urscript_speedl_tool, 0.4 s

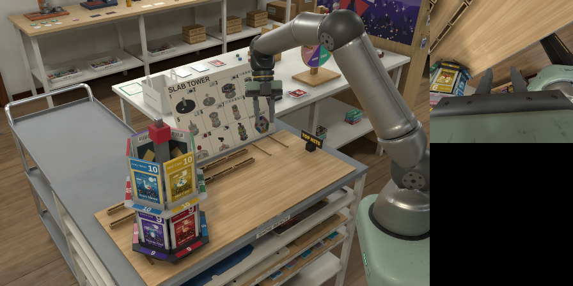R 143 636 1153, 3 91 -42, 100 1 8, 34. Base. Camera 1741, -1 53 85, 100 2 0

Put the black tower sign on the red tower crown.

speedl(in_tool([0.170, 0.160, 0.035, -0.17, 0.14, -0.42]), a=5)
rq_move(176)
set_base([0.000, 0.000, 0.000])
